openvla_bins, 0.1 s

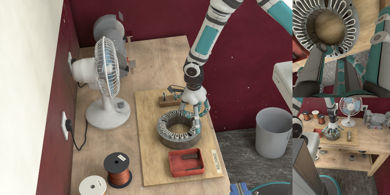R 203 68 1687, 9 75 66, 94 -29 20, 37, tips 0 -26 147, 113 -37 129, 15 21 147, -16 21 146, -113 -37 129. Camera 1288, -9 -74 -66

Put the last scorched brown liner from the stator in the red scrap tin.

128 130 130 128 128 128 57 128 130 127 128 128 128 127 127 127 128 128 128 129 128 128
